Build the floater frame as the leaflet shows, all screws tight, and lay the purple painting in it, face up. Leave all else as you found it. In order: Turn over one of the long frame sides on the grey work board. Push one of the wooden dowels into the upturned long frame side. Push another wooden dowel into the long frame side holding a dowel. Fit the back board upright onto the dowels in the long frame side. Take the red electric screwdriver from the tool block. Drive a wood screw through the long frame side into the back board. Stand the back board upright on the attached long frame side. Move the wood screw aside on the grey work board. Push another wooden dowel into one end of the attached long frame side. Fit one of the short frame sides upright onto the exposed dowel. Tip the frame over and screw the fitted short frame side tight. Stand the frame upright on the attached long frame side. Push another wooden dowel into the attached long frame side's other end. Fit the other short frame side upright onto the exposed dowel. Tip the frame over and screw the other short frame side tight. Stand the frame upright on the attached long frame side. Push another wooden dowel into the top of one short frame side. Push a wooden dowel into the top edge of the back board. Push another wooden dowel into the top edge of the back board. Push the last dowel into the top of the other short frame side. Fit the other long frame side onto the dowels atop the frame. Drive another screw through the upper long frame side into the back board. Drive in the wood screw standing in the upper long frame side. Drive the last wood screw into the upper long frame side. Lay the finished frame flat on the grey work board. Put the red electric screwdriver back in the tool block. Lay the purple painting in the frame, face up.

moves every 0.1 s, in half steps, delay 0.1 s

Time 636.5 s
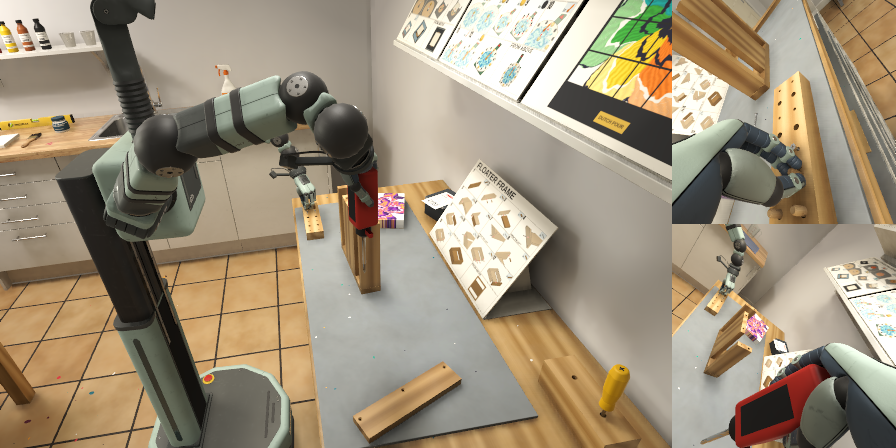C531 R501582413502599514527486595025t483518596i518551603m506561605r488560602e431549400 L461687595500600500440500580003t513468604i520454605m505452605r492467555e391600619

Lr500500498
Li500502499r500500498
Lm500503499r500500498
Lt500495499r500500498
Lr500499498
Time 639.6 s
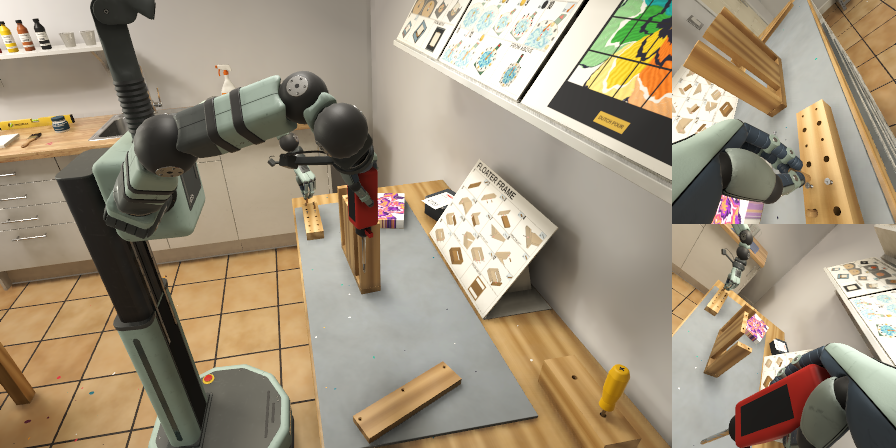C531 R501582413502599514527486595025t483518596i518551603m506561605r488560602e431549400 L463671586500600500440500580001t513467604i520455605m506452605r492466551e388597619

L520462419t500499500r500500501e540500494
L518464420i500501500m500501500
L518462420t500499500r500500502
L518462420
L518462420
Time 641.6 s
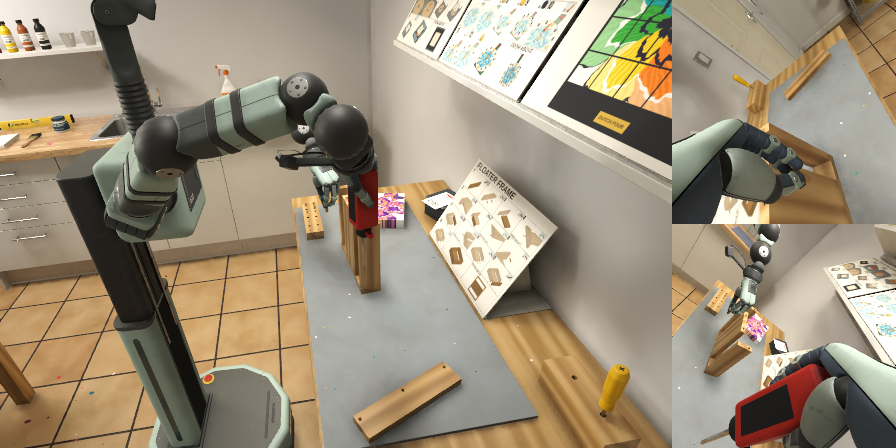C531 R502582412502599514527486595025t483518596i518551603m506561605r488560602e431549400 L485633501500600500439500579002t513468605i520454606m506452605r492466553e443578582

L527466428e528480421
L545468440e523484424
L561474458e519492430
L576484482
L584492500
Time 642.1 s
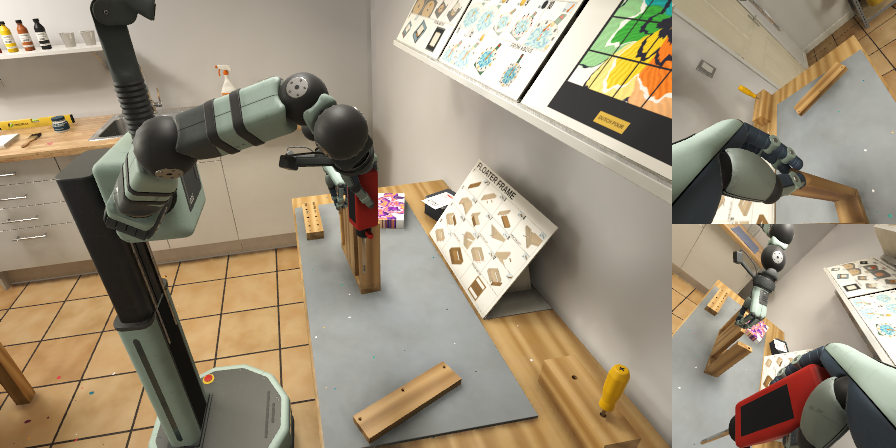C531 R501582412502599514527486595025t483518596i518551603m506561605r488560602e430549400 L496624483500600500439500579002t513468605i520454606m506452605r492466553e449572562

L586500513
L574508515
L544522510
L516530505
L502530504
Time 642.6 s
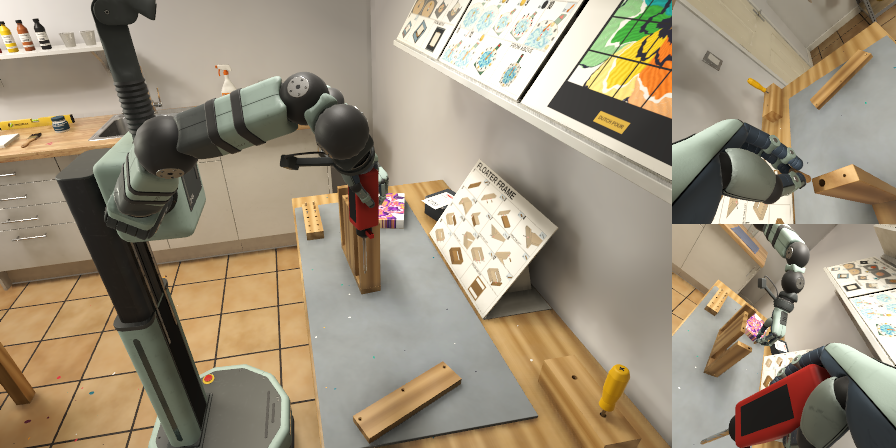C531 R502582412502599514527486595025t483518596i518551603m506561605r488560602e430549400 L515626484499600500439500580002t513468605i520454606m506452605r492466553e452573551

L497520504
L495510503
Rt525545483i499479489
hold
hold
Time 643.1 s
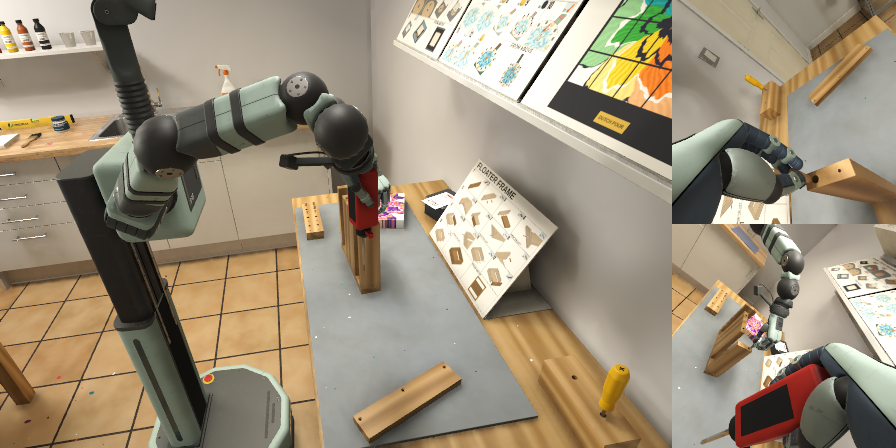C531 R502582412502599514527486595026t483518597i518551603m506561605r488560602e430549400 L516631484500600500439500579002t513468605i520454606m506452605r492466553e452576551

hold
hold
L494498506
L495498507
hold
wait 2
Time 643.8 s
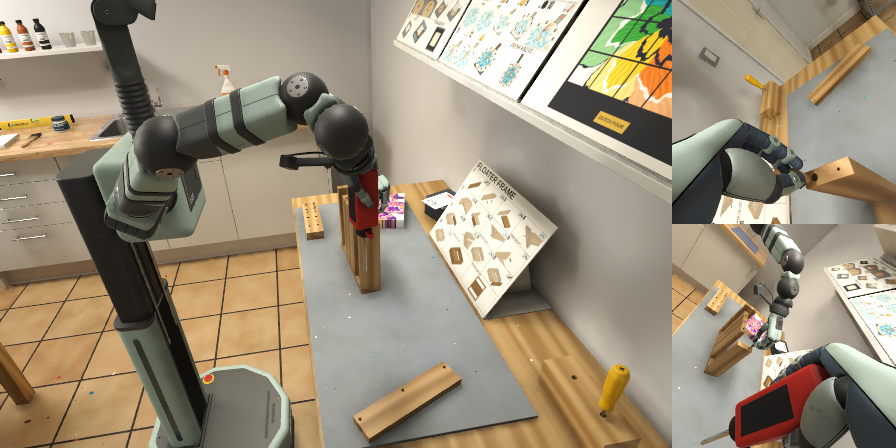C531 R502582412502599514527486595026t483518597i517551603m506561605r488560602e430549400 L516631484500600500439500579002t513468605i520454606m506452605r492466553e452576552

L495502498
L494506497
hold
L494502501
hold
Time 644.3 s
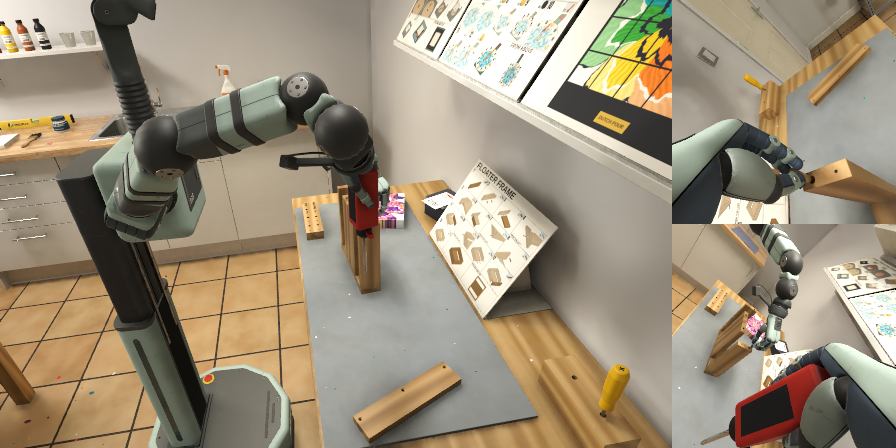C531 R502582412502599514527486595026t483518597i517551603m506561605r488560602e430549400 L515632484500600500439500579002t513468605i520454606m506452605r492466553e453577551

hold
L497500504
L498502505
L497504504
L497504504
L496504505
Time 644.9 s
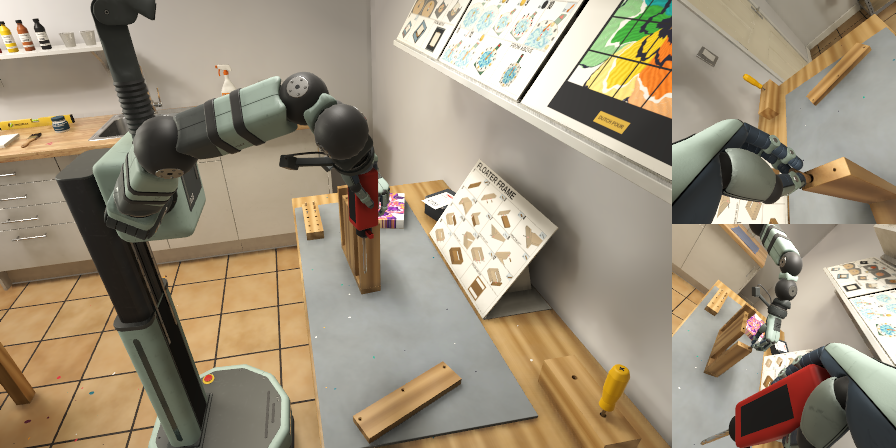C531 R502582412502599514527486595026t483518597i517551603m506561605r488560602e430549400 L515633484500600500439500579002t513468605i520454606m506452605r492466553e453577552

L496504505
L495504503
L495504503
L495504503
hold
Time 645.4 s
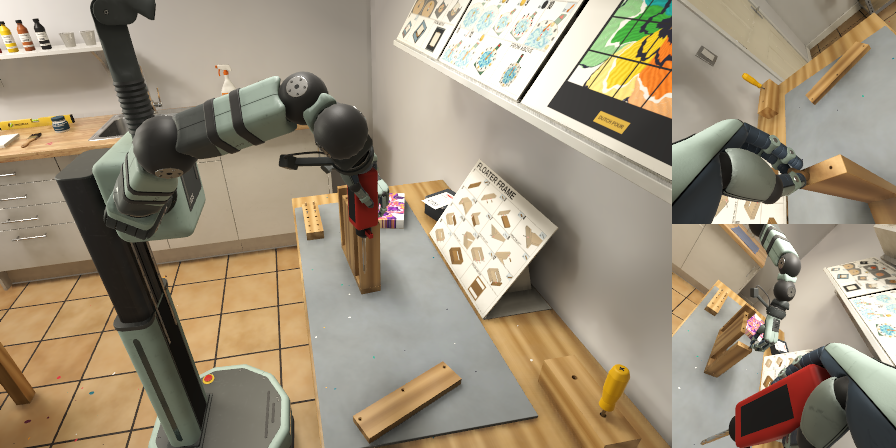C531 R501582412502599514527486595026t483518597i517551603m506561605r488560602e430549400 L515634484500600500439500579002t513468605i520454606m506453605r492466553e453578552

hold
hold
Lt500499500
hold
Lt500501500i500499500m500499500
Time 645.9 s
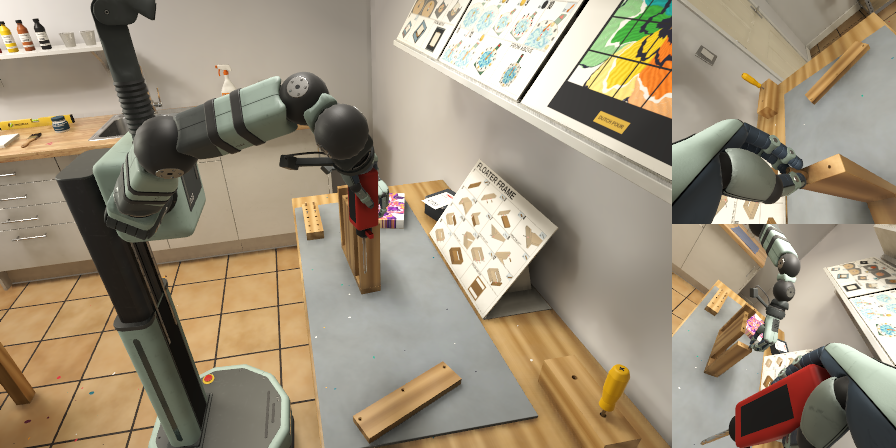C531 R502582412502599514527486595026t483518597i517551603m506561605r488560602e430549400 L515634484500600500439500579002t513468605i520454606m506453605r492466553e453578552

hold
Lt500502500i500498500m500498500
hold
Lt500504500i500497500m500497500
Lt500506500i500493500m500494500
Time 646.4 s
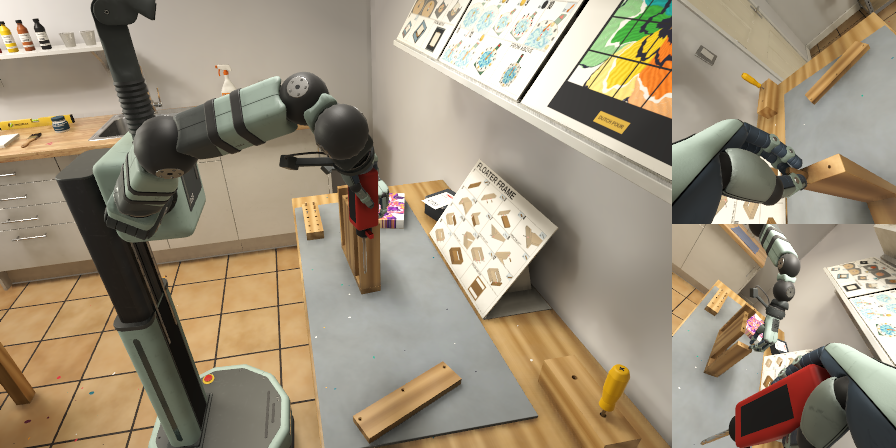C531 R502582412502599514527486595026t483518597i517551603m506561605r488560602e430549400 L515635484500600500439500579005t513470605i520453606m506451605r492466553e453578552

Lt500507500i500492500m500493500r500500501
Lm500495500r500500502
hold
hold
hold
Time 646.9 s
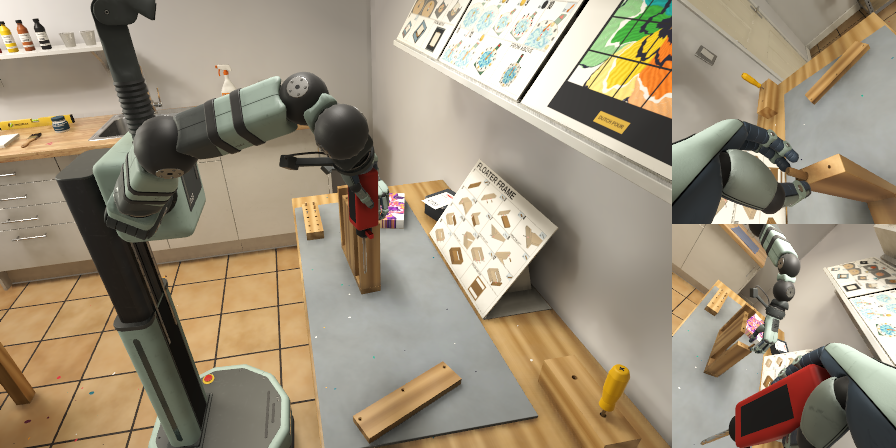C531 R502582412502599514527486595026t483518597i517551603m506561605r488560602e430549400 L515635484500600500439500579021t513477605i520444606m506444605r492466555e453578552

hold
L497496504
L497490504
L496482502
L495476503
L495472503
L494474510
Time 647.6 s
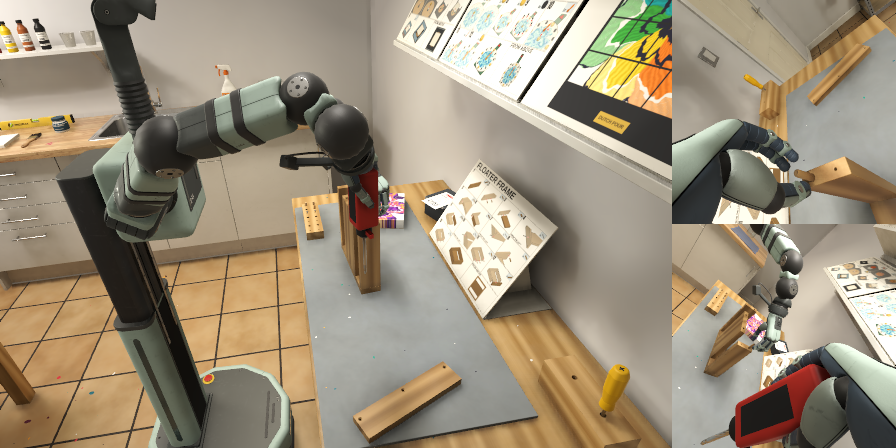C531 R502582412502599514527486595026t483518597i517551603m506561605r488560602e430549400 L515631484500600500439500579021t513477605i520444606m506444605r492466555e452576552

L492480515e499498503
L493490520
L494498519
L496498514
L497498506
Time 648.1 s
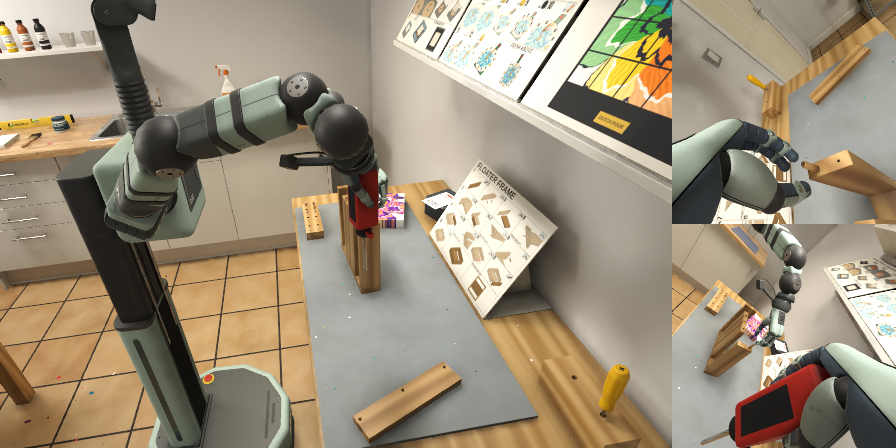C531 R502582412502599514527486595026t483518597i517551603m506561605r488560602e430549400 L515628488500600500439500579021t513477605i520444606m506444605r492466555e452575555

hold
hold
hold
hold
L496504505
L495510507
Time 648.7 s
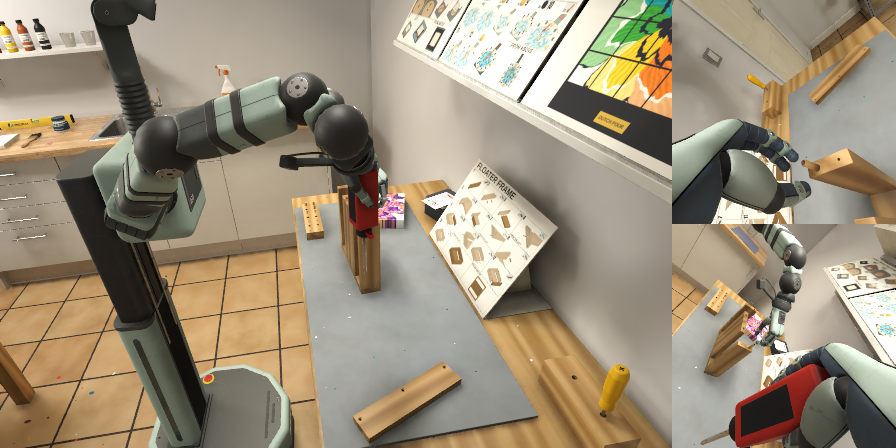C531 R502582412502599514527486595026t483518597i517551603m506561605r488560602e430549400 L515628488500600500439500579021t513477605i520444606m506444605r492466555e452575555

L495514507
L496512505
L495510503
L495510503
L495512503
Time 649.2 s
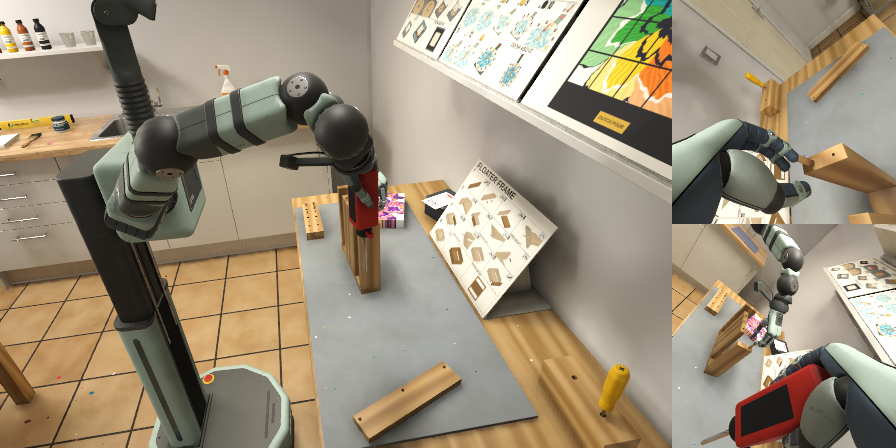C531 R502582412502599514527486595026t483518597i517551603m506561605r488560602e430549400 L514631488500600500439500579021t513477605i520444606m506444605r492466555e452576556

L495514503
hold
Li500499500
hold
hold
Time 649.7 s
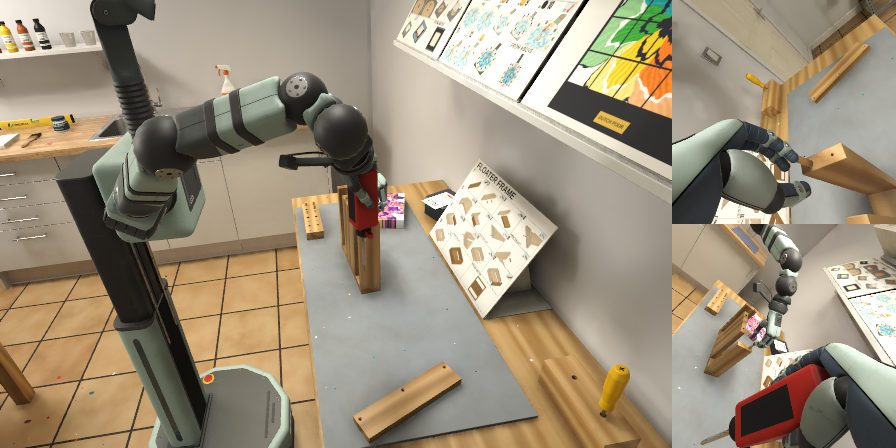C531 R501582412502599514527486595026t483518597i517551603m506561605r488560602e431549400 L514631488501600499439501579020t513477605i520445605m506444605r492466555e452577557

L494516506
L494522506
L494526506
L494530506
L494532506i500498501
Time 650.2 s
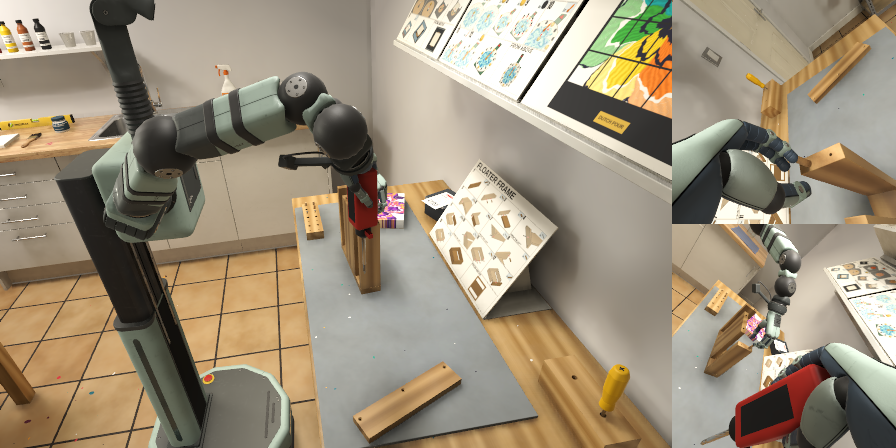C531 R501582412503599514527486595026t483518597i517551603m506561605r488560602e431549400 L514632488501600499439502579020t513477605i520445604m506444605r492466555e452578557

L492536507
L492540507i500497502
L491542509i501496503
L491540509i501495503
hold
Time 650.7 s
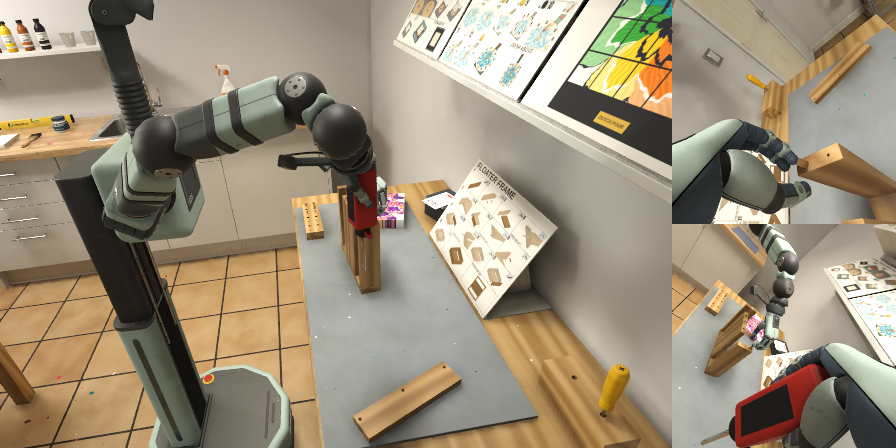C531 R501582412503599514527486595026t483518597i517551603m506561605r488560602e431549400 L514634488502600497439503579019t513477605i519447604m506444605r492466555e452579558

Li502493503
hold
Li502492502
L492530507
L492520507i502491502
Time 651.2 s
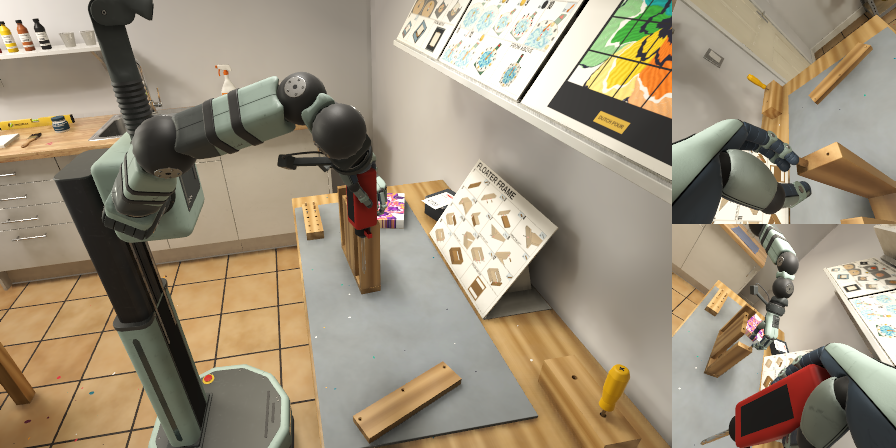C531 R501582412503599514527486595026t483518597i517551603m506561605r488560602e431550400 L514634488502600497439504579019t513477605i519447605m506444605r492466555e452579558

L494508506
L494494506i502492502
R496496502 L495474503
L496458505t500499500i501496501m500501500
L482460530i499505499e492486523
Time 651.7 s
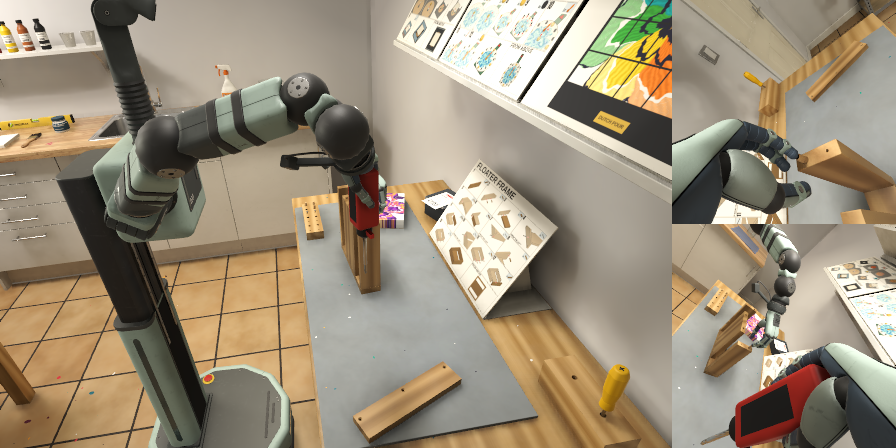C531 R502582412502599514527486595026t483518597i517551603m506561605r488560602e431550400 L514632489500600500439500579023t513477605i521439607m506444605r492466555e452577557

L468474563i498507498e485496560
L457490593e477504588
L452500605
L451506608i500501500
L453504603
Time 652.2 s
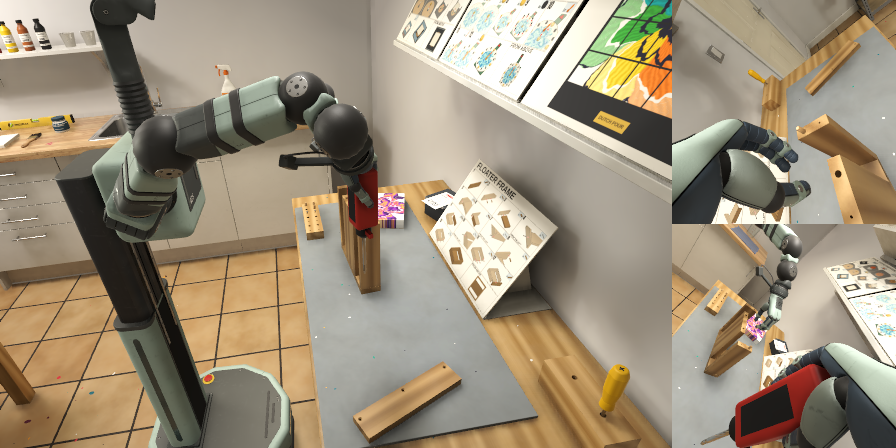C531 R501582412502599514527486595026t483518597i517551603m506561605r488560602e430549400 L507627505500600500439500579019t513477605i520445605m506445605r492466555e446575574

L452504601
L450506602e442518579
L450506604e438522574
L450506606
L452506605
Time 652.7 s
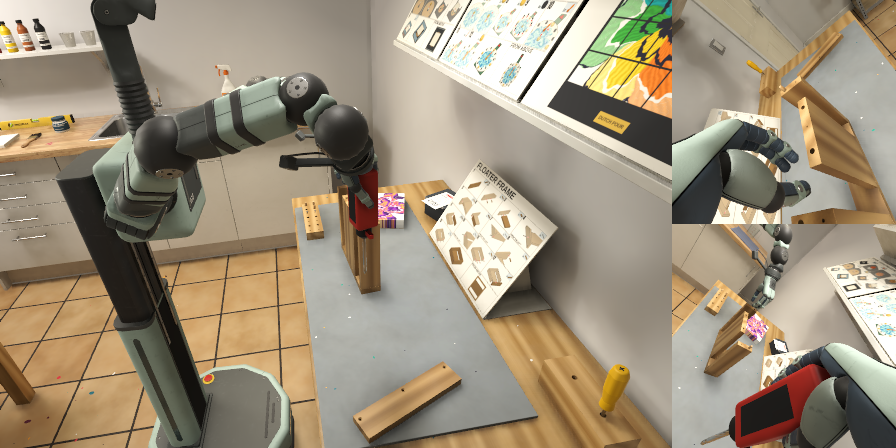C531 R501582412502599514527486595026t483518597i517551603m506561605r488560602e430549400 L496628532500600500439500579019t513477605i520445605m506445605r492466555e431578597

L451506604
L451506604
L451504604
L451504604
L453506603
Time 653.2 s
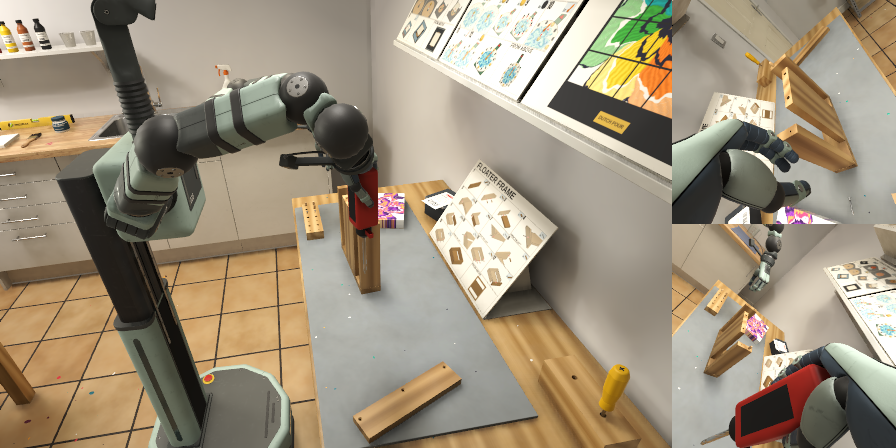C531 R502582413502599514527486595026t483518597i517551603m506561605r488560602e431549400 L484630560500600500439500579019t513477605i520445605m506445605r492466555e411582612

L453510603
L454514600
L455530594
L461550584500500500500
L471576564
